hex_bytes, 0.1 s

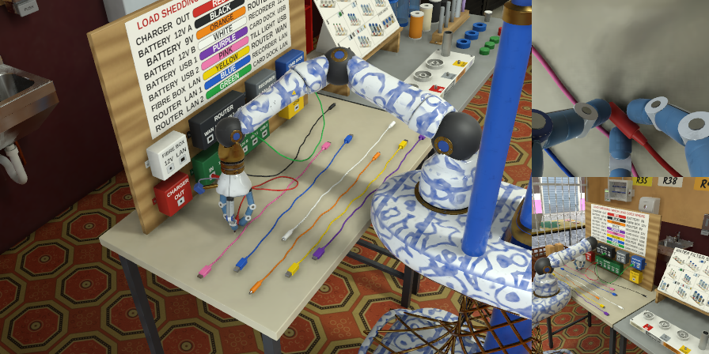R -152 958 1093, -4 98 -21, 19 21 96, 15, tips 0 -17 146, 13 7 147, -13 7 147. Base. Camera 975, -5 60 80, 100 8 0

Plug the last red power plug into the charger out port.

8048037FD8427FF800EE780080080080C8087FC800800800800800800
